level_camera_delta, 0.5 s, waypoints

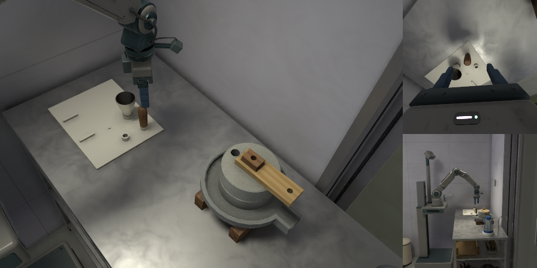R -114 641 675, 0 100 -1, 17 -1 -99, 80. Base. Camera 807, 5 77 64, 100 -6 0

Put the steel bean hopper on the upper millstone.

R439541550500479500500 B500500500
